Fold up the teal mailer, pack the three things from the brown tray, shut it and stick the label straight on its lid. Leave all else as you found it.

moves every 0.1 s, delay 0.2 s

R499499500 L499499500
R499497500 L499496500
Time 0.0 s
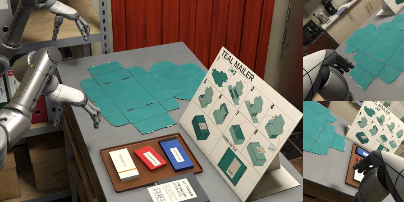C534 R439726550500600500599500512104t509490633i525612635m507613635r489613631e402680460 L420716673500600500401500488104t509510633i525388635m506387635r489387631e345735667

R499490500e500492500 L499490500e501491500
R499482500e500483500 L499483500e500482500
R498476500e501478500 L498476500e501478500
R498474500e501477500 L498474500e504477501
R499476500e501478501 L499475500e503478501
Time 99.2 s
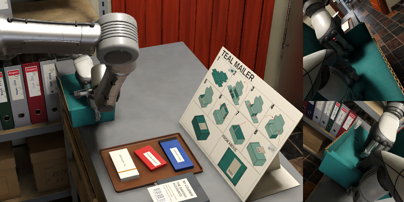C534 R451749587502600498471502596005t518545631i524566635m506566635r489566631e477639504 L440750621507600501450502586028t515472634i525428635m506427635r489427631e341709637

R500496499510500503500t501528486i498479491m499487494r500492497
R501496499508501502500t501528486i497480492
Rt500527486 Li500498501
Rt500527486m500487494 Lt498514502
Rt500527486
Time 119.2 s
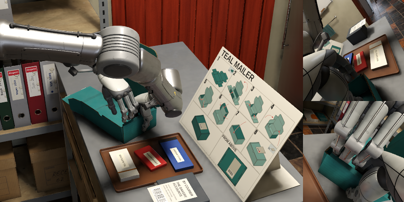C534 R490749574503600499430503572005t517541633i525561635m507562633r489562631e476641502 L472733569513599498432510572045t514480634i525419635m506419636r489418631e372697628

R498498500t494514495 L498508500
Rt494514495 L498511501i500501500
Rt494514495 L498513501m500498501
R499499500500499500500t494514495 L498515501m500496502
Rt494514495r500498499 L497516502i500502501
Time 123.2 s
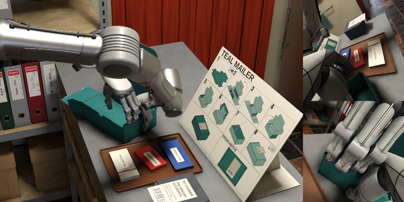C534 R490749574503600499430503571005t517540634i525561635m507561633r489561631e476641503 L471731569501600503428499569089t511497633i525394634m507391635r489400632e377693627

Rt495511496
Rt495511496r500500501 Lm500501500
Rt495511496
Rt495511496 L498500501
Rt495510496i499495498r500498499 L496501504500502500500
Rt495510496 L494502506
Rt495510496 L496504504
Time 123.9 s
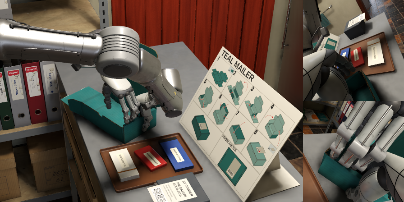C534 R490749574503600499430503571005t517540634i525561635m507561633r489562632e476641502 L470732570500600503428498569082t511498633i525399636m506400635r489400632e377693628

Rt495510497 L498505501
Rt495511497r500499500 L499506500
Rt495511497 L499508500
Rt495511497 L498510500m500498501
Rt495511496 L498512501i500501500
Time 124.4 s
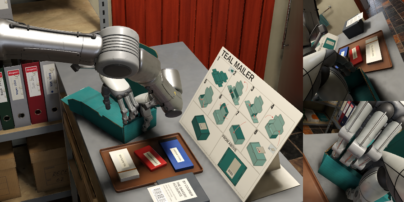C534 R490749574503600499430503571005t517540634i525561635m507561633r489561631e476641503 L469733572501600502429499571081t511498633i525400636m506401635r489400632e375693629

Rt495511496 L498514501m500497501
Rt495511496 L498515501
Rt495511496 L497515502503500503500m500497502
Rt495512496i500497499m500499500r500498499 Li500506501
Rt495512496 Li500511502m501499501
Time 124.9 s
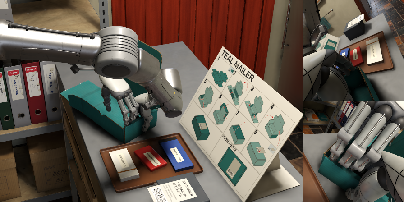C534 R490749574504600499430503571006t517539634i525561635m507561633r489561632e476642503 L470734571504600500429503571084t511498633i525396635m506400634r489400632e374695629

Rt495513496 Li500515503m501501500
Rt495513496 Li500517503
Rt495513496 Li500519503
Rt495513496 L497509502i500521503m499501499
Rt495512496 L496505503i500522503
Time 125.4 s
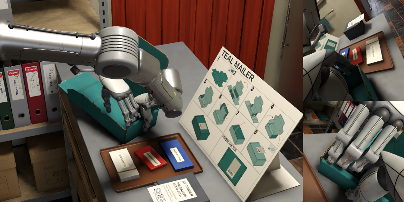C534 R490749574503600499430503571006t517538634i525560635m507561633r489561631e476642503 L470735571504600499429503571087t511498633i525390633m507399636r489400632e374695629

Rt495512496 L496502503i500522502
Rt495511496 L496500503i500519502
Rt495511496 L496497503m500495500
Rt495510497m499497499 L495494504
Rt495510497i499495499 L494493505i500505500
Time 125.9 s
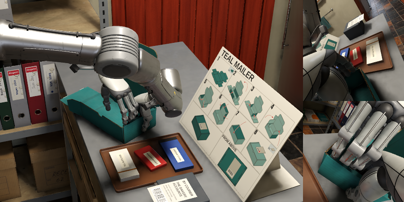C534 R490749574503600499429503571005t517540634i525562635m507562634r489562632e476642503 L469734572503600500429502571080t511498633i525401636m506403635r489400632e374694630

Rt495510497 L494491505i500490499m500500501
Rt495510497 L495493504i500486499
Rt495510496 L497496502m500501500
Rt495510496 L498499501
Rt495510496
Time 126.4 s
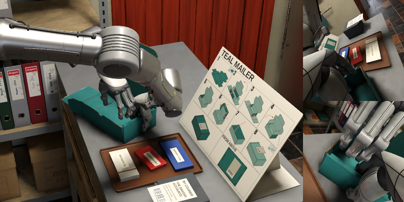C534 R490749574503600499430503571005t517540634i525562636m506562634r489561632e476641503 L467730574501600503429499571080t511498633i525403636m506399636r489400632e374693632

Rt495510497
Rt497506498i500497499m500498499r500499500 L495500506t501496500i500501499m500503500r500502500
Rt499501500i500499500m500499500r500499500 L485504520498497500500t501492500i500505499m500506500r500506500
Rt500499500i500501500m500501500r500501500 L480510532497495500500t502489500i500508500m500510500r500509500
L484518535498495500500t502489500i500510500m500511500r500511500
Rt500499500i500501500m500502500r500502500 L491525532499496501500t501495500i500511500m500511500r500511500
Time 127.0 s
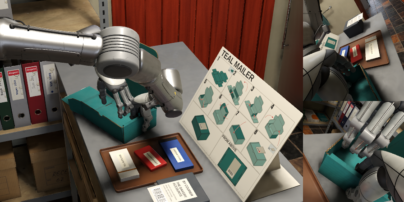C534 R490749574503600499430503571006t517540634i525562636m506562634r489562632e476641503 L464731578500600502428499570076t511494633i525402635m506402635r489402631e370694635

Ri500502500r500502500 L496528526499497501500t501497500i500505500m500505500r500505500
Rt500497499i500505500m500504500r500504500 L499527519500498500500t500497500i500505500m500504500r500504500
Rt499493500i500508500m500506501r500508500 L499525510r500502500
Rt499494500m500506501 L498521503t500498500i500501500m500501500
Ri500503500 L498517500t500489499i500506499m500504499
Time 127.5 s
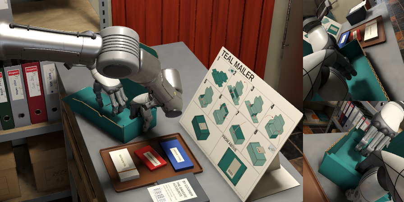C534 R490749574503600499430503571013t516537633i525566636m506565634r489565632e476642502 L460746594500600500424500564052t513484634i525415635m506415635r489415632e360699640

L498513500t500499500i500501500m500501500
R498499500 L498508500t500495500i500503500m500501500
Lt500490499i500504500m500502500
Rt500499501 Lt500490499
Lt500492499i500503500m500501500
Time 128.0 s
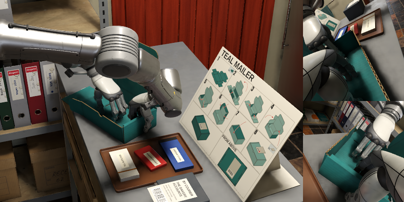C534 R489749574503600499430503571023t515532634i525571636m506570635r489571632e476642503 L460751594500600500424500564046t513481633i525419635m506418635r489416632e359700638

Lt500494500i500501500m500499500
R499498500m500501501 Lt500496500i500500501
R499484499t499496500i500504500m500504501r500504499 Lt500497501m500498501
R498467498t499493499i500507499m500508500r500507499 Lt500498500i500499500
R497458497t498490500i500510500m500510500r500510500 Lt500498500i500498500
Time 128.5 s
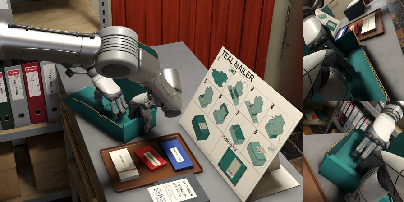C534 R489748574503600499430503571024t515531635i525571636m506571635r489571632e476642503 L460751594500600500423500564045t513481634i525420635m506419635r489416632e359700638

R497458495t499493500
R501470488502501504500 Lt500499500
R505486479504501507500
R506501479504501506500
R505510486503501504500
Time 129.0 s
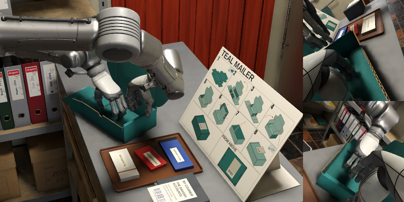C534 R489729570500600501430500572044t514521635i525581636m506581636r489582632e478627495 L460751594500600500424500564046t513481633i525419635m506418635r489416632e360700638

R502513494501501503500
R500510499
R499508501
R500508500
R500509499
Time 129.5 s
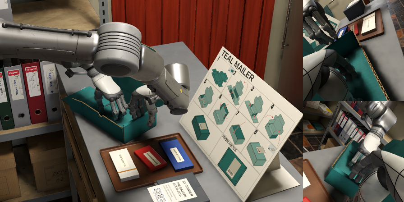C534 R491734564494600505431493572044t514521635i525581636m506581635r489582632e478633489 L461751594500600500424500564046t513481633i525420635m506418635r489416632e359700638

R500512499i499500500
R500514499
R500515499i499501500m500502502
R500516499
Rm500503503
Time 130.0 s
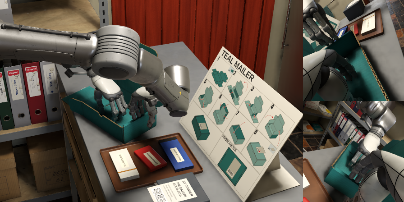C534 R490735565493600507431491572043t514521635i525580635m506579634r489582632e477635489 L460751594501600500424500565046t513481633i525419635m506418635r489416632e360699638

R501515498497500498500i499502501
R501514498m500504504
hold
Ri499502501m501504505
Rt500499499i499503501m501505505r500501500 L498507501t500498500i500500501m500501500r500502500
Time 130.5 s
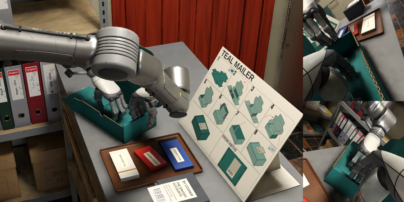C534 R490735565493599507431490572044t514521635i525581635m506580633r489582632e477636489 L460751594501600500424500565046t513481633i525419635m506418635r489416632e360699638

R500506499t500498499i499504501m501507505r500502500 L497494501t500493500i500503500m500503500
R499497499t500498500i499505501m500508506 L496478501t501487498i500507499m500505499
R496489502 L497464501500499500500t500501500i500499500m501500500
R492483506497501498500i501499499m499507503 L495460501t499505501
R489481510i501498499m500499498 L491461506498495498500i500495501
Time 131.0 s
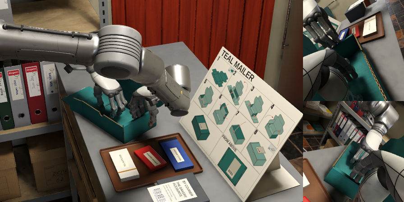C534 R491734565494600506431491572050t513519634i524585636m507584638r489583632e478634489 L460745595500600500423500564034t515472633i525424634m506421635r489418632e359699640

R486483512498502498500m500496497 L488464511495491496500
R486486514m500496497 L485468518493486495500
R487488515499501499500 L484472521492483495500
R491492510499501499500m500499499 L489482515494488496500
hold
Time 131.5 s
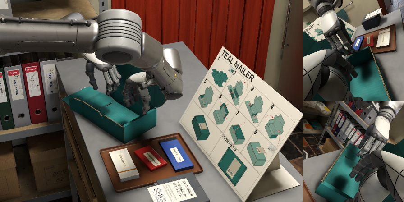C534 R485725571497600503433496574049t513518634i525583635m507584636r489583632e478625490 L455725600507600493414510550045t514480634i525419635m507419635r489418632e352698646

hold
R500500499 L500500499
hold
hold
hold
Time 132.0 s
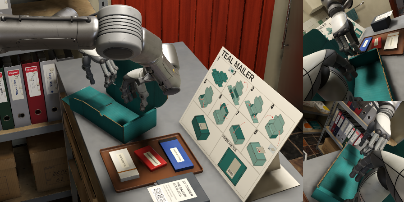C534 R484724573497600502433496574049t513518634i525583635m507583635r489583632e478623492 L454722603510599490411513543045t514480634i525419635m507419635r489418632e347700647

R498500501
hold
hold
R498499500
hold
B499497501
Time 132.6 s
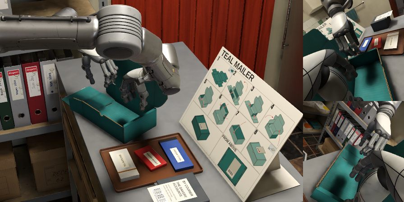C534 R484724573497600502433496574049t513518634i525583635m507583635r489583632e478623492 L454723603510599490411513543045t514480634i525419635m507419635r489418632e347700647

B497488508
B493473517
B490459525
B488451530
B487449532
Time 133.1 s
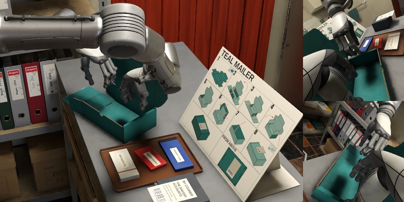C534 R484724572497600501431497572049t513518634i525583635m507583635r489583632e481623490 L453723601510599490409514540045t514480634i525419635m507419635r489418632e346700642

B488452530
B490462524
B494475516
hold
hold
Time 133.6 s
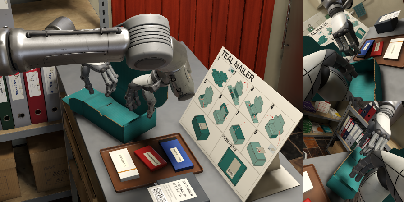C534 R489724562497600502424496564049t513518634i525583635m507583635r489583632e494623482 L455722587511599492406513531045t514480634i525419635m507419635r489418632e343700618

hold
hold
hold
hold
hold
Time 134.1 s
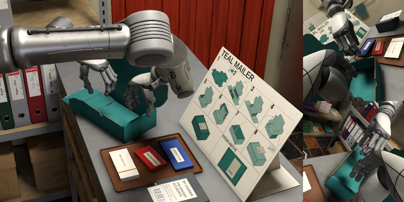C534 R489724564497600502423497564049t513518634i525583635m507583635r489583632e495623482 L454723589511599491406513530045t514480634i525419635m507419635r489418632e342700616

hold
hold
hold
R489502513500503499500 L482501504488491498500
R480505526499506499500 L466503507476482497500
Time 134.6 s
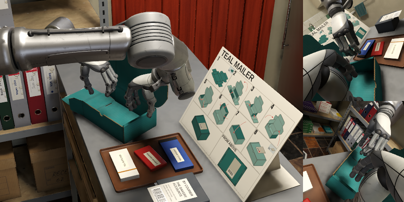C534 R489724563497600502423497564049t513518634i525583635m507583635r489583632e495623482 L455723588511599491406513530045t514480634i525419635m507419635r489418632e343700616

R474505531499507498500 L459505510472478496500
R475506531499507498500 L458505510472478496500
R478512528500506499500 L459506508472478497500
R483519524500505499500 L461506507472479497500
R488527516 L461507506472479496500
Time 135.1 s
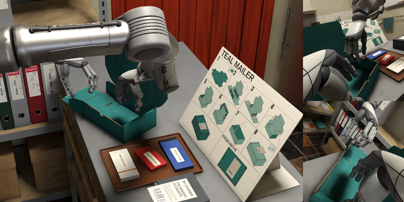C534 R479728577499600500431499572049t513518634i525583635m507583635r489583632e493625492 L437724591526586456403523488045t514480634i525419635m507419635r489418632e319711606

R493532509 L460507506472478496500
R496531504 L461508506472478497500e459510447
R497527502 L464513504474480497500e466506447
R499523500 L476527501480485498500
R500518499 L490538500487490499500
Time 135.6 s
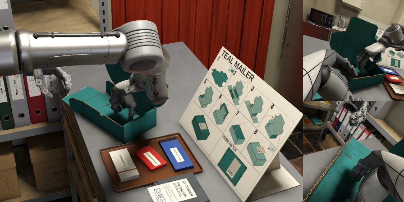C534 R474744584499600499433500574049t513518634i525583635m507583635r489583632e490637501 L417727594554553435419510442045t514480634i525419635m507419635r489418632e291718581

R500516499 L500539499493495499500
R499514500 L505533498
R500508499 L504518498
hold
Rt500502500 L501500501
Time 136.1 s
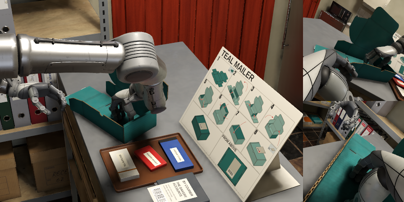C534 R474751585500600500433500575049t513517634i525583635m507582635r489583632e487645503 L415744594563540434428500431045t514480634i525419635m507419635r489418632e286719569

hold
Rt500503500 L501500501
Ri500500501m499501501 L505499504500499500500
L511499509
L516500516
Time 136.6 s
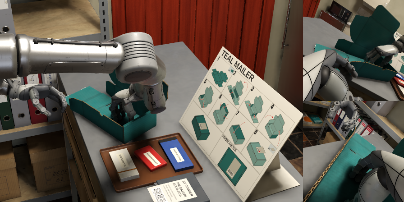C534 R474751585500600500433500575050t513517634i525583635m507583635r489583632e487646503 L415745594563540434428500431045t514480634i525419635m507419635r489418632e287719570

Rt501504500 L518500521
L519499519
R500508499500500499500m500501501 L520499514m499500501
L522500508m499499501
Rt501505500i499501500m500502501 L523500503e525505499
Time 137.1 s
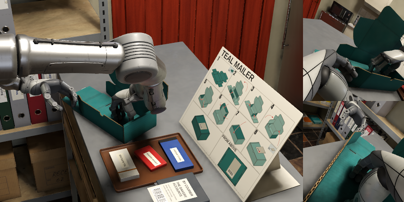C534 R474751585499600500433500575049t513517634i525583636m506583635r489583632e487646503 L425744603564540434428500431044t514480634i525419635m507420635r489418632e295720577

L521499498m500499500e523506494
L518499494e518504494
Rt501506500 L511500495e510502496
Rm501502501 Li501498500e503501498
Ri499501500
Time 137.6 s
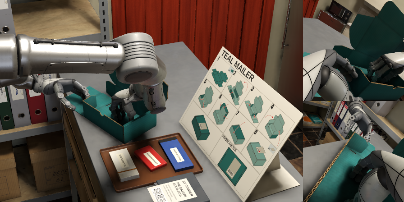C534 R474751585500600500433500575049t513517634i525583635m506583635r489583632e487646503 L435744603564540434428500430044t514480634i524420635m506419636r489418632e306722577

Rt501506499 Li501498500
Rm501503501
hold
Ri500501501m500503501
L501500499
Li500498501
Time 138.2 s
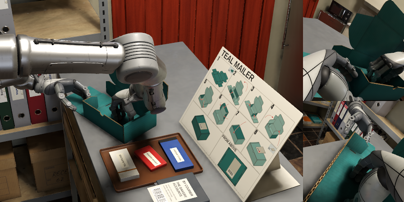C534 R474751585500600500433500575048t513519634i524583635m507583635r489583632e488646502 L436745603564540435428500430045t514480634i525419635m506419636r489418632e307723577

L501499500
hold
hold
Rt500503500 L508501496t501496500i500505500m500504500r500504500
L516501491t501493500i500509500m500508500r500507500
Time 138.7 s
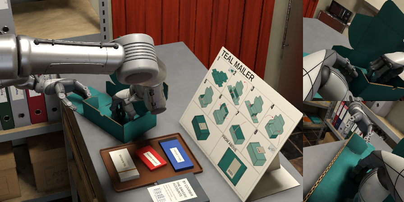C534 R474751585499600501433499575047t514520634i525583636m507583635r489583632e488646502 L436744603564540435428500430045t514480634i525418636m506419636r489418632e308723577

Rt500502501i500501500 L516501487t502490500i500511500m500510500r500510500
Rm499503501 L512500485500501501500t502490500m500506500r500506500
L508499486t501496500i500502500m500506500r500506500e506501496
L507499487t501497500r500504500e504500498
Rt500501500 L507500490t500496498i499506498m500502499r500507500e503500500
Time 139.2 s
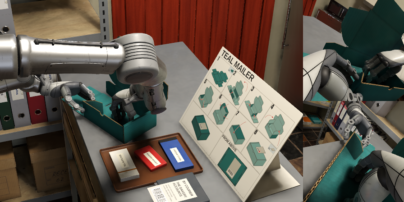C534 R474751585500600500433500575047t514520634i525583636m507584635r489583632e487646503 L442745598563541434428500431026t515470634i525429636m506428636r489427632e313724574

Rt500501500m500502501 L506500492t500495498r500506500e503500503
Rt500501500i501501500 L505500495t500495498i499508498m500502499r500506500e502499505
Rt500499500 L505500497t500496500e502499506
Lt500495500i500503500e502499505
L502500499t500493499
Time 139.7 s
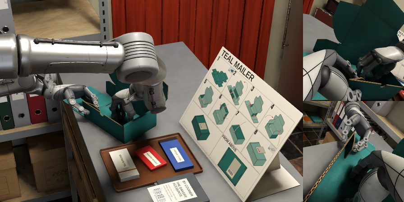C534 R474751585500600500433500575047t514520634i525583635m506583635r489583632e487646503 L445745593563541434428500431016t516465633i524435634m506431635r489435632e314724574

Lt500491498i500503500m500502500r500501500
R500508497 Lt500491497i500504499m500503499r500502500
Rt500499500 Lt500492498
Lt500496499i500501500m500501500r500502500
Lt499498500i500499501m500499501
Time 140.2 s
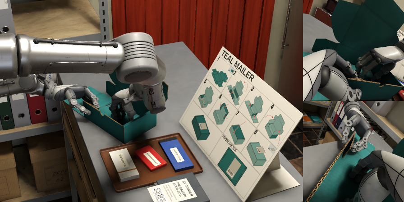C534 R474751585500600500434500575047t513520634i525583635m506583635r489583632e487646503 L446745592563541434428500431010t516463633i524438634m506435634r489438632e314723575

Lt499500500i500498501
Rt500498501i500501501 Lt499500500
hold
L499499501
L496499504t500499500i500501500
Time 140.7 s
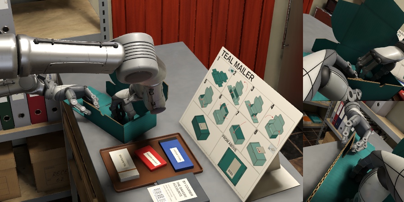C534 R474751585500600500433500575047t513520634i525583635m506583635r489583632e488646503 L446745592563541434428500431012t516465634i524437635m506435635r489440632e314723575

L493499508t500500499i500501500m500499500r500499500
Rt499497500 L490500511t500501500i500500499r500498500
L488500514m500498500
Rt499496500 L487500515t500502500i500497500m500496500r500496500
L486500517t499506500i500490500m500493500r500492500
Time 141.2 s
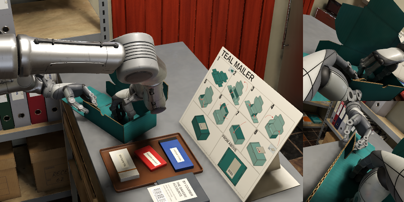C534 R474751585500600500433500575047t514520634i525583636m506583635r489583632e488646503 L443745595563541434428500431014t516466633i524436635m506434635r489439632e312723577

Ri501502500 L484500521t498511500i500485500m500490500r500487500
L478499533t498513500i500486500m500488500r500483500
Rt499496500 L476498545500499500500t499508500r500489500
L493498551r500493500
L514499552
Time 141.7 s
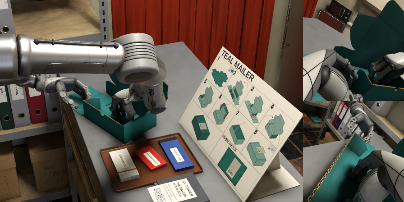C534 R474751585500600500433500575047t513520634i525583635m506583635r489583632e487646502 L433744610563541434428500431041t514478634i524420635m506421635r489422632e301716592

L528499550
Rt499496501m500504501 L534499547
Ri500503500 L539499543
L541500541501499500500
L543500541
